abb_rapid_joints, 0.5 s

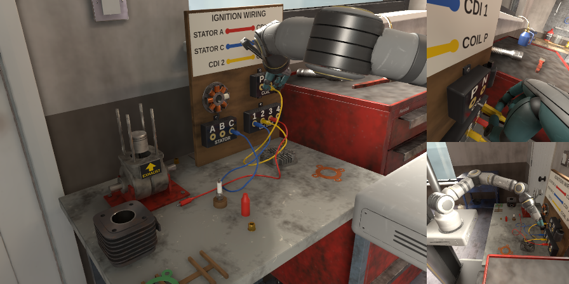R joints -62 75 -86 97 51 43 78, 589 -44 193, 50 0 -87, 0 -100 0, 1, tips 15 29 90, 16 47 92, 6 38 52. Torso joints 586. Base. Camera -74 629 440, 75 -53 -39, -59 -80 -5
MoveAbsJ [-62.0,74.7,-85.7,97.1,50.9,43.0,78.2], vmax, fine, tool0;
g_MoveTo 1.4;
Set_thumb [15.2,28.8,90.0];
Set_index [15.8,47.4,91.8];
Set_middle [5.6,38.1,52.5];
Set_torso [585.7];
Set_base [0.0,0.0,0.0];

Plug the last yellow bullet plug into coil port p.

MoveAbsJ [-61.2,74.9,-85.4,96.3,51.0,42.9,78.4], vmax, fine, tool0;
g_MoveTo 0.0;
Set_thumb [16.6,36.9,87.0];
Set_index [17.4,39.3,86.7];
Set_middle [5.6,38.1,52.4];
Set_base [0.1,0.0,0.0];
